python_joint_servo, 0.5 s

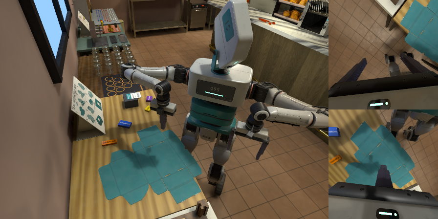R joints 106 57 -90 126 -75 96 -110, 349 -215 239, 0 0 -100, 0 100 0, 0. L joints 103 57 -86 126 -76 97 -110, 350 215 240, 0 0 -100, 0 -100 0, 128. Torso joints 368. Base. Camera 1063 105 1008, -71 -31 -64, -41 91 0
right.servo_j([1.846, 0.987, -1.566, 2.197, -1.307, 1.673, -1.918])
right.gripper.move(0.000)
left.servo_j([1.797, 0.986, -1.510, 2.199, -1.324, 1.697, -1.911])
left.gripper.move(0.128)
torso.move(0.368)
base.move(0.000, 0.000, 0.000)

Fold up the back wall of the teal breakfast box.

right.servo_j([1.847, 0.988, -1.566, 2.199, -1.306, 1.673, -1.916])
left.servo_j([1.798, 0.987, -1.509, 2.201, -1.323, 1.697, -1.910])
base.move(0.023, 0.000, 0.004)
